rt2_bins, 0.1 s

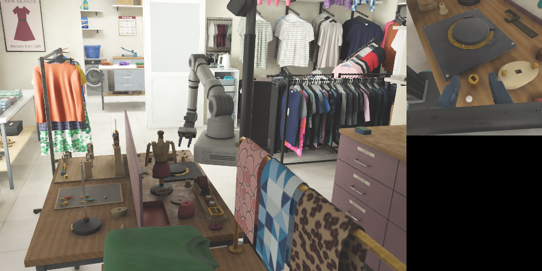R 307 -218 94, 4 79 -61, 100 -3 2, 47. Base. Camera -150 1818 786, 16 -94 -29, -99 -17 2

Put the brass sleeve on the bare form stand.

0 128 129 125 127 129 132 147 128 128 128
